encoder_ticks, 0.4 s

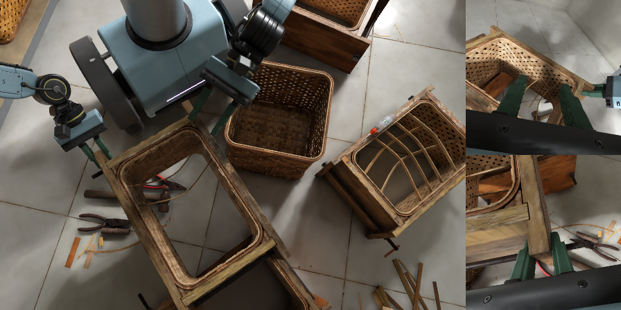R joints 16 63 -87 106 -38 -50 -65, 296 -326 371, 72 0 -70, 0 -100 0, 21. L joints 27 22 -58 100 -124 31 -19, 416 -81 557, 32 -85 -40, -92 -39 8, 46. Torso joints 7. Camera 656 -173 1179, -23 16 -96, 54 84 1
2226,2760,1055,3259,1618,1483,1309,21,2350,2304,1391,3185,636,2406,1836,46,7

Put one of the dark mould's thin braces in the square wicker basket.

2229,2772,1055,3280,1633,1477,1297,0,2342,2317,1426,3188,548,2501,1877,46,7
